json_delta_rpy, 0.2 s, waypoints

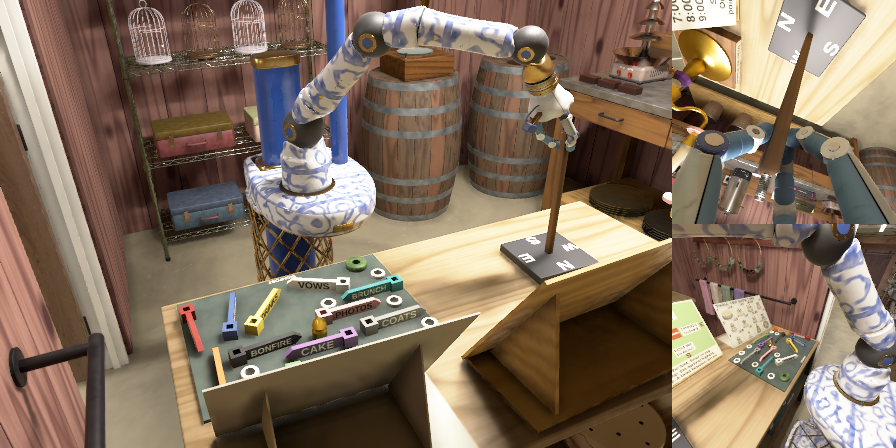R 509 467 317, 7 49 -87, -99 15 0, 5, tips 0 -19 146, 5 4 145, -4 3 146. Base. Camera 1335 -412 731, -82 32 -48, 38 92 -4

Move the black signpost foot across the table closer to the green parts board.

{"arm": {"position": {"x": -12.2, "y": -45.5, "z": 28.1}, "rotation": {"roll": 0.3, "pitch": -0.4, "yaw": 0.0}, "grip": 0.24, "thumb": {"thumb_x": 0.0, "thumb_y": 30.3, "thumb_z": -18.6}, "index": {"index_x": -32.6, "index_y": -19.2, "index_z": -32.3}, "middle": {"middle_x": 32.5, "middle_y": -19.4, "middle_z": -33.5}}, "base": {"forward": 0.8, "left": -0.4, "turn_left": 0.0}}
